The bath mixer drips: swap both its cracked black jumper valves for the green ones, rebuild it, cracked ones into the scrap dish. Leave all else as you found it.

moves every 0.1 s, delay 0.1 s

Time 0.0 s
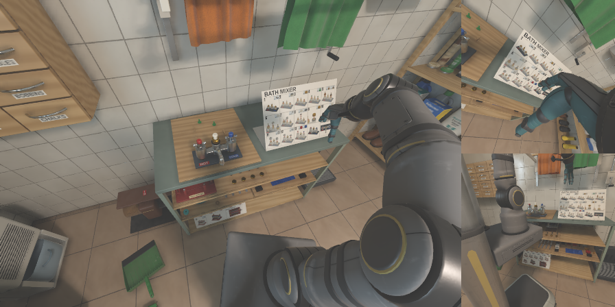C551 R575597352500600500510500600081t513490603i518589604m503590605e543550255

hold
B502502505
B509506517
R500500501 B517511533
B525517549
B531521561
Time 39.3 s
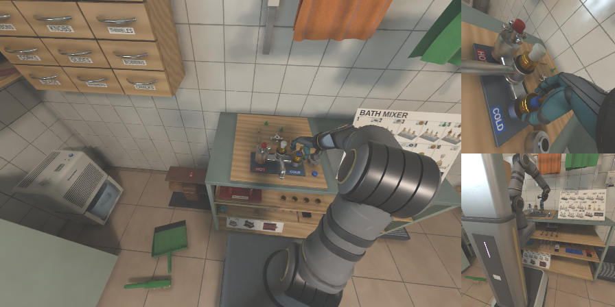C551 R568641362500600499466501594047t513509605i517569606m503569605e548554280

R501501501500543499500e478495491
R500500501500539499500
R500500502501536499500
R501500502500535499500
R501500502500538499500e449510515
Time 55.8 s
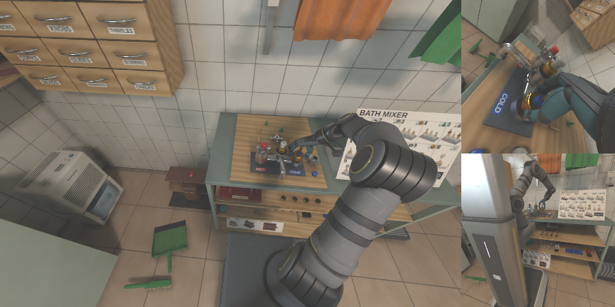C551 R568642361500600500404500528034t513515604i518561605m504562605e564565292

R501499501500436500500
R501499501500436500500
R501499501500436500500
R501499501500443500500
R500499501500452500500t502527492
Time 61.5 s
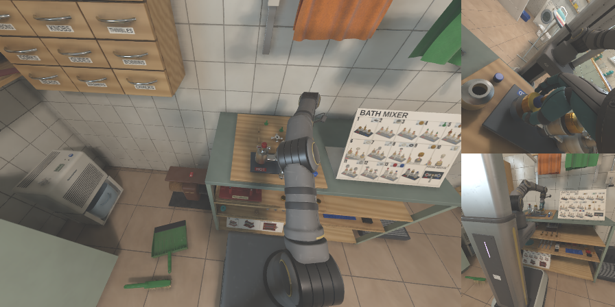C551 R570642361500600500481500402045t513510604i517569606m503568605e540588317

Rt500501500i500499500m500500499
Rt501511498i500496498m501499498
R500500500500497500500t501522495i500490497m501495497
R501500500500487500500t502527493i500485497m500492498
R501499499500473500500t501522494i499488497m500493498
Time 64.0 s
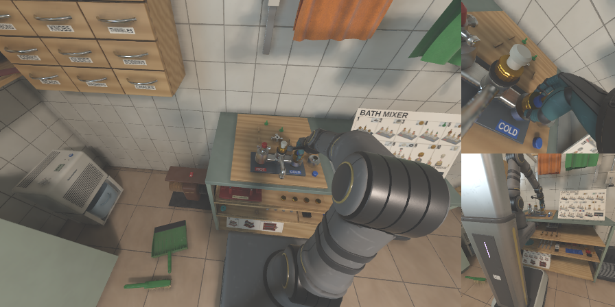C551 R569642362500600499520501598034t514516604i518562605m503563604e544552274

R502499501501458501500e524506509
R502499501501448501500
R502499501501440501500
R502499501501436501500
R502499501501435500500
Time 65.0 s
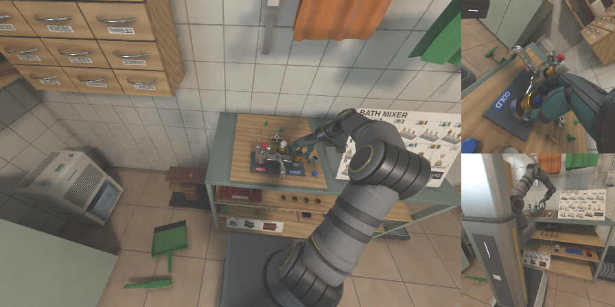C551 R569641361500600500400500508034t513516604i518562605m503563604e567569294

R501499500500436500500
R501499500500436500500
R500499501499442500500
R500499500499452500500
R500499500499469500500
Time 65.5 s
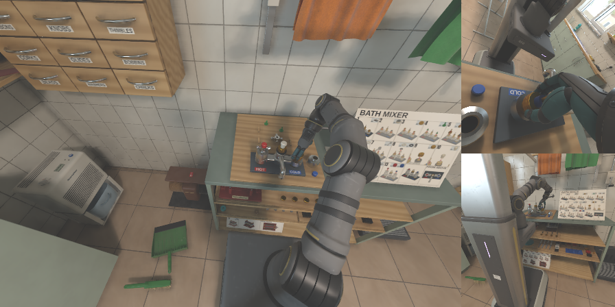C551 R569641361500600500437500422034t513516604i518562605m503564605e565583308

R499499499500484500500
hold
R499499499
hold
Rt500521495i499488498m501493499
Rt500509498i500495499m501497499
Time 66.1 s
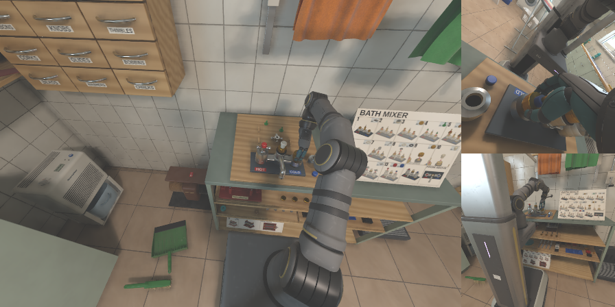C551 R569641361500600500461500408035t513516604i518562605m503564605e562585311

R499498499t500499500i500501500m500501500
R499496499500510500500
R500495500500524500500t499499500i500502500m500502500
R500492500500542500500t499499500i500502500m500503500
R500490500500554500500t500497500i500505500m500505500
R500490499500561500500t500496500
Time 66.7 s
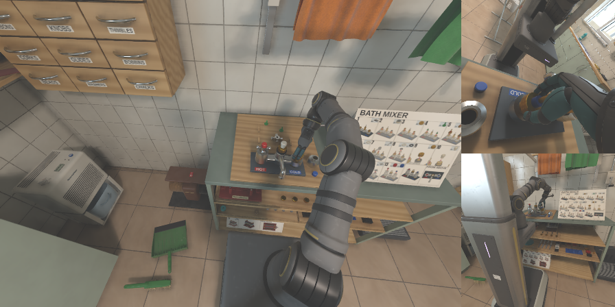C551 R569640361500600500433500426041t512512604i518565605m503566605e564584309

R499491500500564500500m500502500
R499494500500565501500
R500496501500565501500
R500500501500564501500t501500500
R501502501500564500500
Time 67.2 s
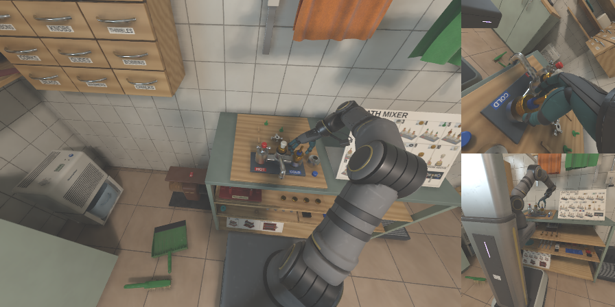C551 R568637362500600499401500515047t512509604i518569605m503569605e567568294

R501505500501565500500
R501508500501565500500
R501510500500565500500
R501510501500563499500
R501507500500555499500
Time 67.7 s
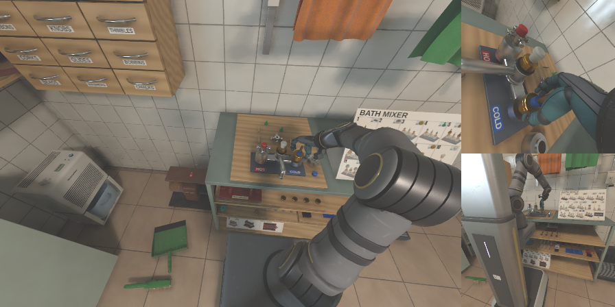C551 R569640362499600499459500591047t513509604i518569605m503569605e556555279

R501503500500544499500
R501500501500535499500
R501499501500532499500
R500500501501531500500
R500500501501531500500e479500503
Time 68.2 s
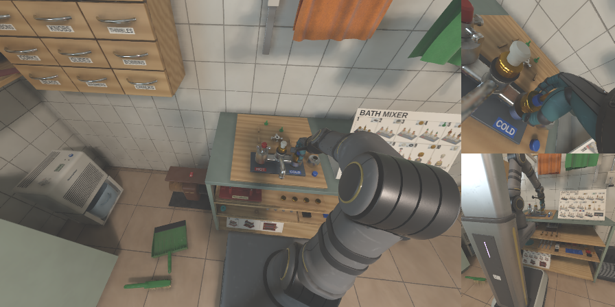C551 R569641362500600499523501597047t513509604i518569605m503569605e545552274

R500500501500530500500
R501499502500531499500
R502499501500537499500
R502499501500549499500
R502499501500559499500
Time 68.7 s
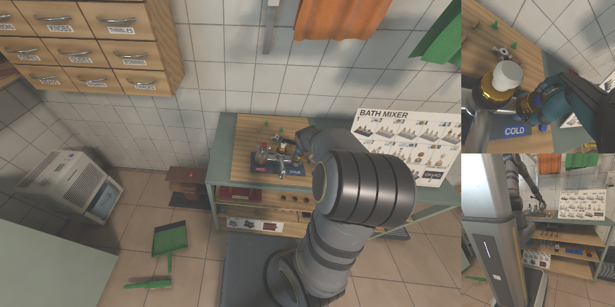C551 R569641362499600499567501574047t513509604i518569605m503569605e537552276

R502499501500564499500
R502500500500565499500
R501501499500565500500
R500501499499565500500
R500501499499564501500t500501500
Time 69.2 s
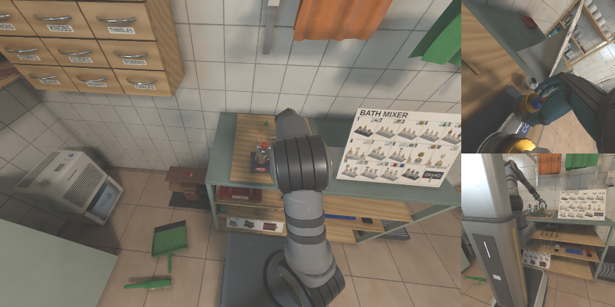C551 R570641362500600501599500485048t513509604i518569605m503569605e525561291

R499502499499564501500
R499502498499564501500
R499502498499565501500
R500502499500565502500
R500502499500560502500
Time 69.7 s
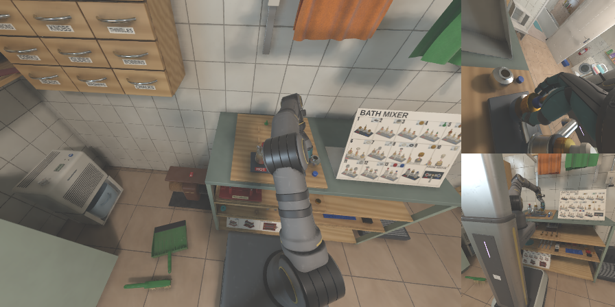C551 R570641361502600500541500409047t513509604i518569605m503569605e528578310

R500501499500551502500
R500501499499536502500
R500501499500520502500
hold
hold
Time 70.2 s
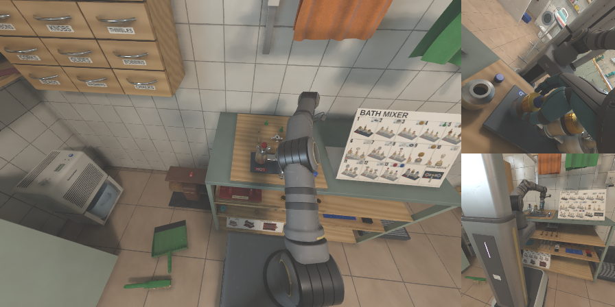C551 R570641361501600500482500402047t513509604i518569605m503569605e540587317

hold
R500499500500499501500t500503500i500497500m500498500
Rt500509500i500491500m500492500
Rt500512500i500488500m500489500
R501500500t500505500i500495500m500492501
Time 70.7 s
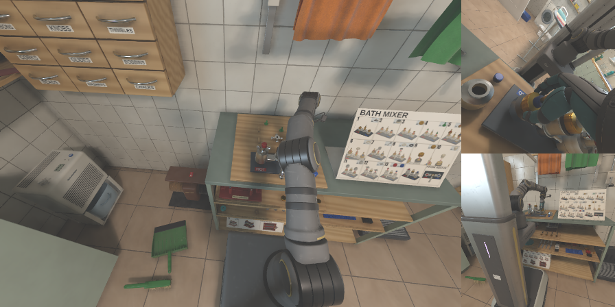C551 R569641361500600500482500402038t513513605i518563605m503564605e540587316

R501500500500499500500t500506499m500502500
R501500500500497500500t501517496i499492498m500500499
R501500500500487500500t501523494i499488497m501497498
R500500499500474500500
R500500500500458500500t501523494i500486496m501494498
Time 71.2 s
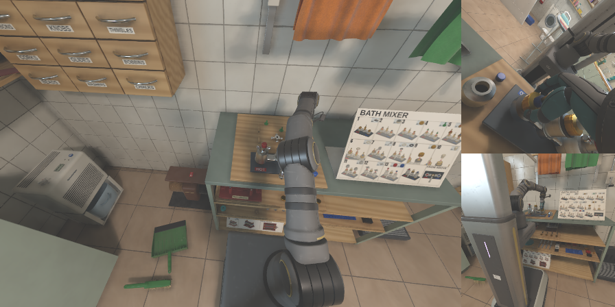C551 R570641361500600500491500400034t513516604i517562605m503563605e539587316

R500499500500446500500t501524493i500485496m500494498
R501499500500438500500
R501499500500436500500
R501499500500435500500
R501499500500436499500
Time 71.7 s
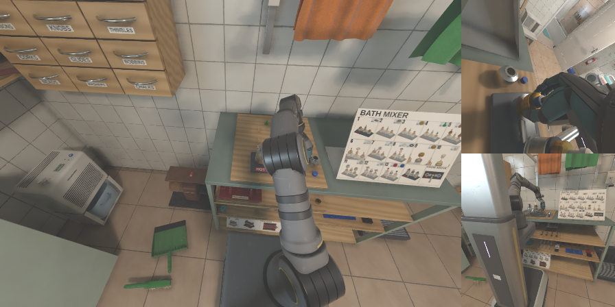C551 R570641362499600500569501427034t513515604i518561605m503563604e527576308

R501499499500436499500
R501499499500436499500
R501499499500435500500
R501499499500435500500
R501500499500435500500
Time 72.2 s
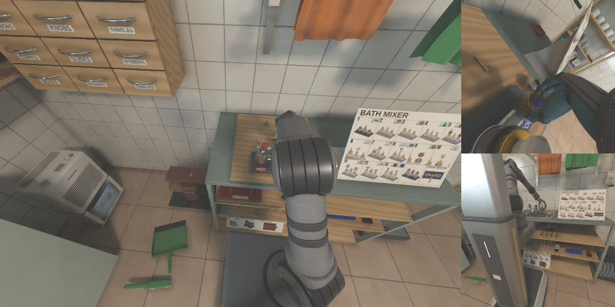C551 R570641362500600500598500518034t514515604i518561605m503562604e526559289

R501500499500438500500
R501500499500447500500
R501499499500458500500
R501500500500465500500
R502500500501468500500
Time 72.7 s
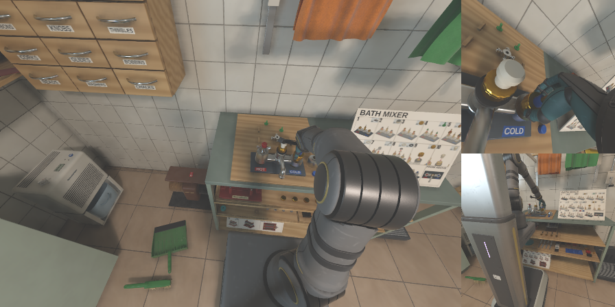C551 R569641362500600499554501584034t514516604i518562605m503562604e537552276

R502500500501469500500
R502500500501469500500
R502500500500469500500e521501499
R502499500500468500500
R502499500500460501500t499524493
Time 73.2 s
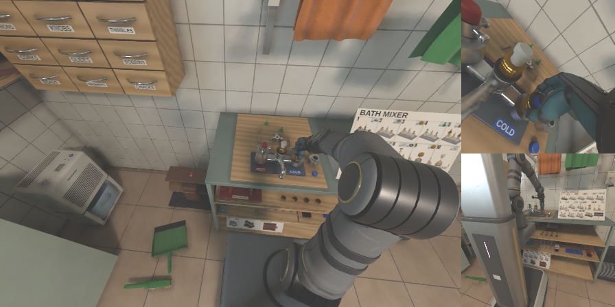C551 R569641362500600499508501600034t515516604i518562605m503563604e545552274

R501499500501448501500
R501499500501440501500
R502498500501436501500
R502497501501436501500
R501497501500436501500
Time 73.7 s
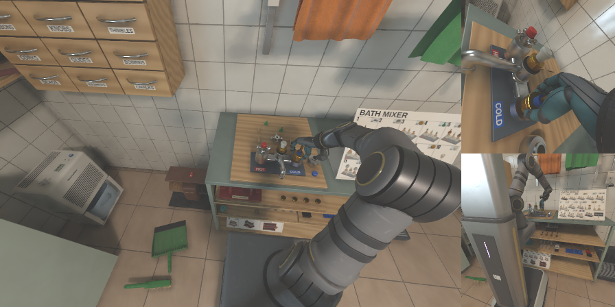C551 R568641361500600499432501573034t514516604i518562605m503563604e558557280

R501496501500436501500
R501496500500436500500
R501495500501443500500
R501495500501453500500
R500497500500469500500
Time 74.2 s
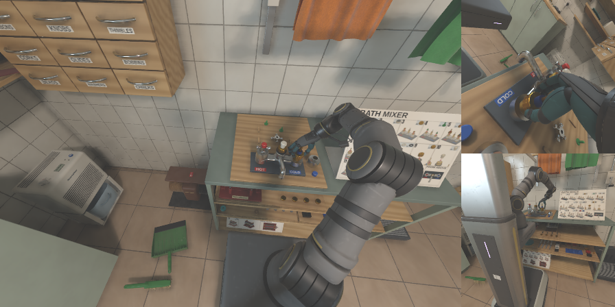C551 R569640361500600500401500488034t512516604i518562605m503564604e568571295

hold
hold
hold
hold
hold
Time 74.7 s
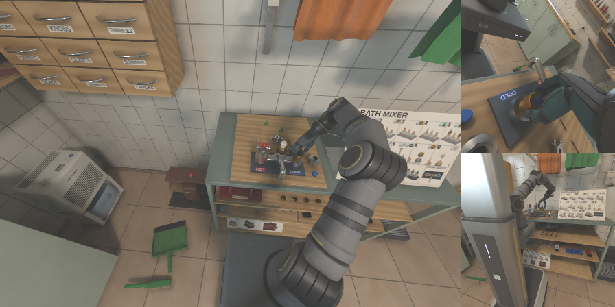C551 R569640361500600500405500469034t511517604i518562605m503564604e569575300

hold
hold
R499499500t504523494
hold
hold
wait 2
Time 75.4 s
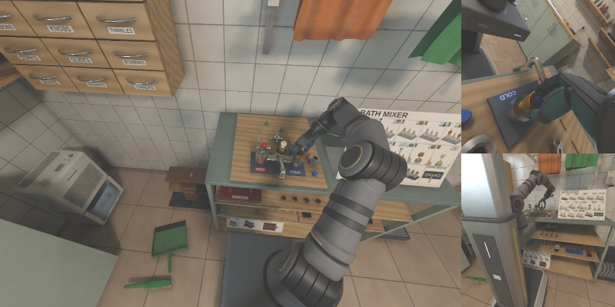C551 R569640361500600500405500469034t512517604i518562605m503564604e569575300

hold
hold
hold
R501493500
R500485501
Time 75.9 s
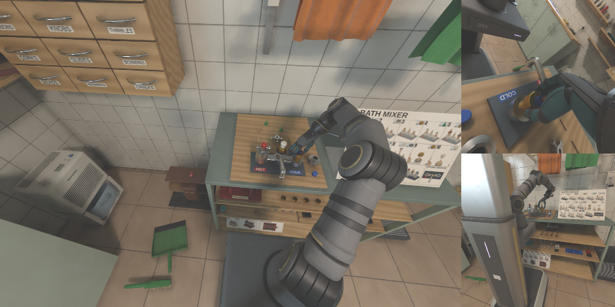C551 R569640361500600500405500469034t513517604i518562605m503564604e569575300

R500474502500504500500
R499468505500508500500
R499474514500512500500
R498487525500515501500
R498509536500519501500
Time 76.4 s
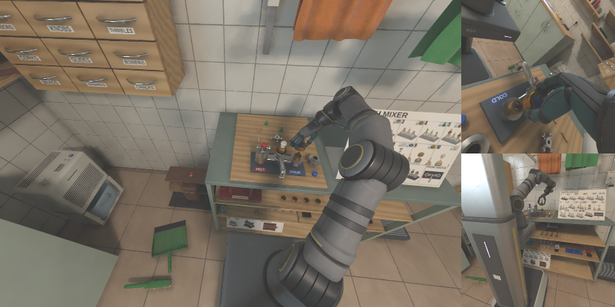C551 R568629364500600500402500479034t513517604i518562605m503564604e568574299

R498527541500522500500
R497540538500523500500
R497545532500523500500
R498544524501522500500
R499540517501519500500
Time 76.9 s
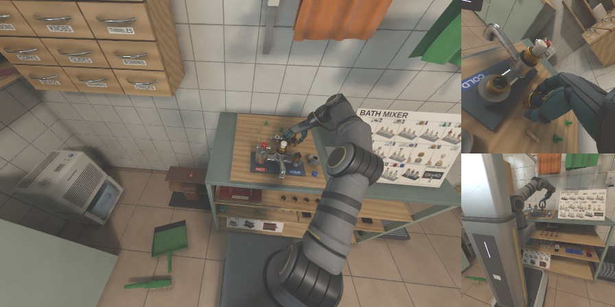C551 R567643380500600499401500512034t513517604i518562605m503564604e568584307

R500534510501516500500
R500529506501512500500
R500522502500508499500
R500515501t504523494
R500508500
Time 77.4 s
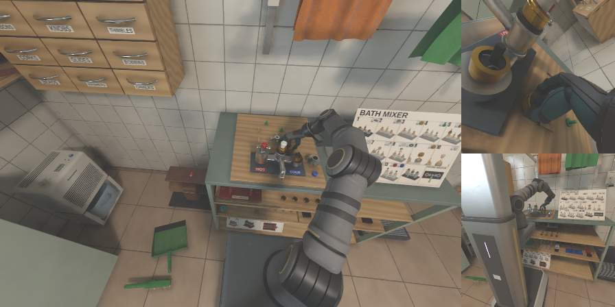C551 R567657384500600499405500532034t513517604i518562605m503564604e570587308

R501503500501500500500
hold
hold
hold
Rt501518496i499488497m500495499
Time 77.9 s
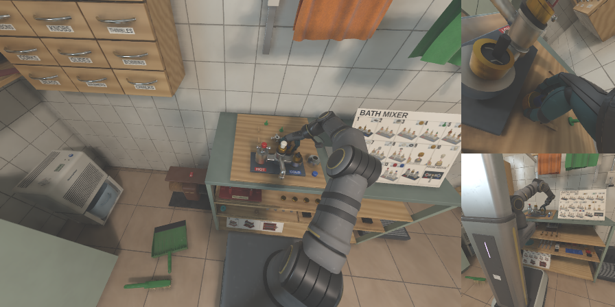C551 R567658384500600500405500532034t514517604i518562605m503563604e570587308

Rt500506499i500496499m500498500
Rt500499500i500501500m500501500
Rt500499500i500501500m500501500
Rt500499500i500502500m500502500
Rt500498500i500502500m500503500
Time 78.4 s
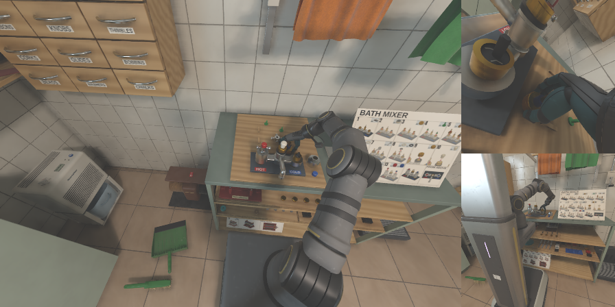C551 R567658384500600500405500532038t514514604i518564605m503565605e570587308

Rt500494500i500505500m500505500
Rt499495500i500504500
Rt499497500m500501500
hold
Ri499500500
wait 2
R500494500500502500500t500506500i500495500m500496500
R500486499500504500500
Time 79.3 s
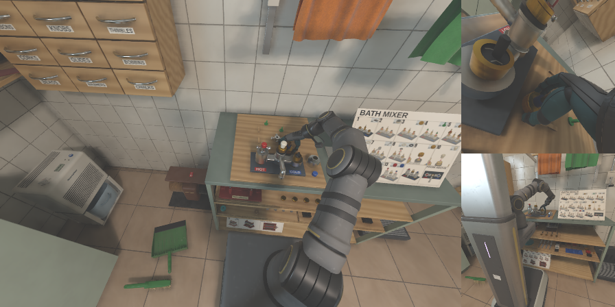C551 R567658384500600500405500532047t513509604i517569605m503569605e570587308

R500473497500509500500i500495500m500496500
R500463493500513500500t499504500i500495500m500496500
R501453485500518500500t499504500m500496501
R502449475500520500500t500506499i500497500m500499500
R503452465500522500500t500501500i500499500m500499500
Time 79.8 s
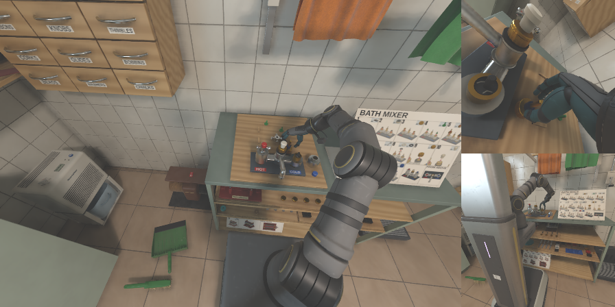C551 R567646382500600500411500546033t513516605i518561605m503562605e568576301

R503460458499522501500t500505499i500496499m500498499
R504474457499519501500t501513497i500491498m500495499
R503488461499515501500t500501500i500499500m501500500
R502501474499510500500t500495501i500504501m500501501
R501509486499506500500
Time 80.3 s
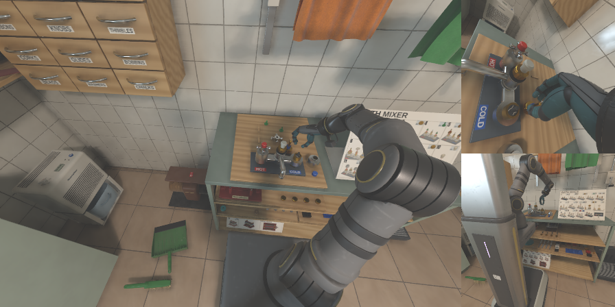C551 R568630365500600500430500571018t513526603i518555604m503559604e559557281

R501508496499503500500
R501505499
hold
hold
hold
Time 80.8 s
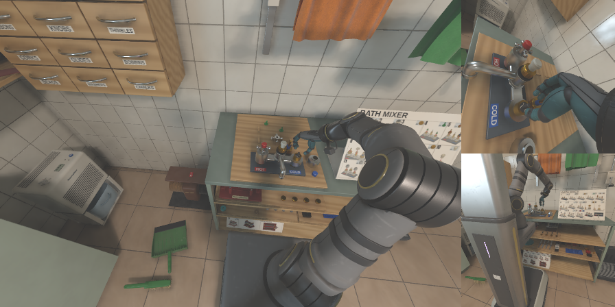C551 R568633361500600500434500575030t513518604i518560605m503561605e557556279

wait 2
R500504501t500505500i500496500m500495500
R500509501
R500513501t500505500i500495500m500495500
R500514500t500504500i500496500m500495500
R500512500t500504500i500496500m500495500
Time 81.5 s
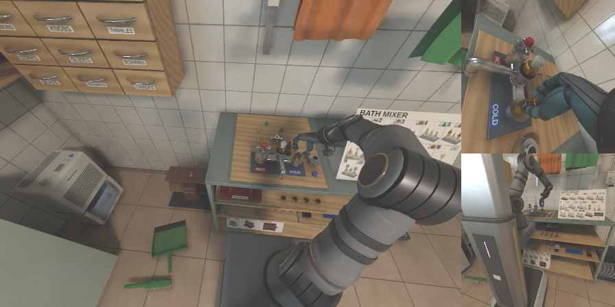C551 R568636361500600499434500575020t513523604i518555605m503556605e558556279

R501509500t500504500i500495500m500495500
R501505500t500504500i500495500m500495500
Rt500504500i500495500m500494500
Rt500504500i500495500m500494500
Rt500504500i500495500m500494500
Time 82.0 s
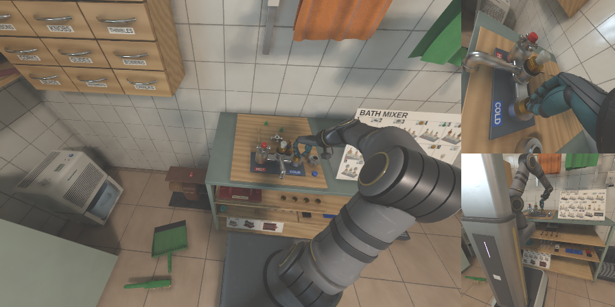C551 R568639361500600500434500575006t513529604i518548605m503547606e559557280

Rt500504500i500495500m500495500
Rt500501500m500499499
Rt500504498i500497498m501498498
R500499500t500509497i500495498m501497498
R500493501t500508497i500497498m500498499
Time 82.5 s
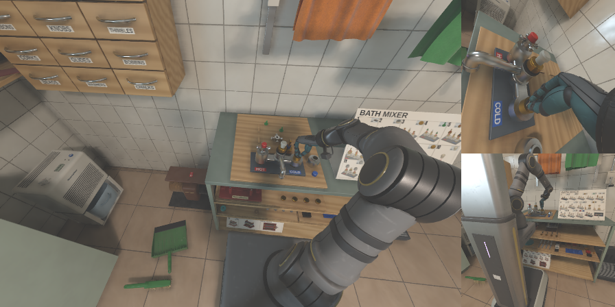C551 R568639361500600500434500575001t513531604i518544605m503544605e559557280

R500486503501501500500t500505498i500499499
R503480512501504500500t500503499i499498499
R507478524500507500500
R512486541500511500500i499498499
R514498553500513500500t500502499
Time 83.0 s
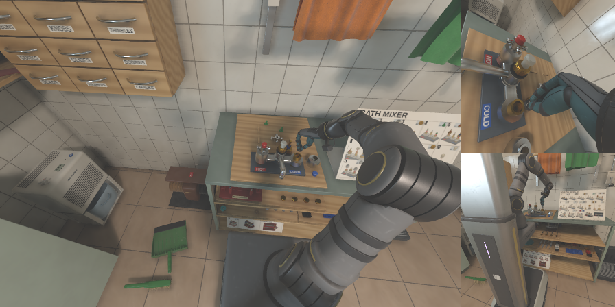C551 R570632367500600500438500579000t513532604i517544605m503544605e558557281

R516511560500514500500t500503499
R516520561500514500500t500504499
R515527557501514500500i500497499
R513531550501514500500
R511534540501512499500
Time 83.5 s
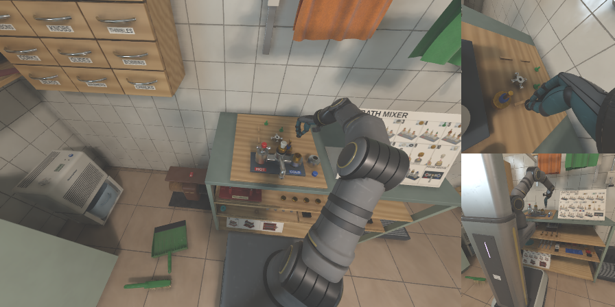C551 R577639392499600499456501590000t513532604i517544605m503544605e564570298

R508534530501510499500
R505532520501508499500
R503528512501507500500
R502522505501505500500
R501516502t500503499i500499500
